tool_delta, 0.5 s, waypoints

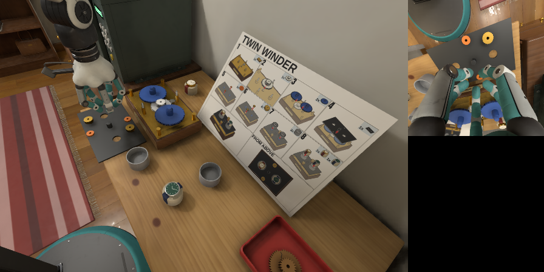R -267 412 468, 0 100 0, 61 0 79, 29, tips 0 -23 147, 21 -7 146, 13 18 146, -13 18 146, -22 -7 146. Camera 505, 4 76 65, 100 -5 0

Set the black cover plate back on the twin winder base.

R503485533500500500501t500501499i500500500m500501500r500501500l500500500
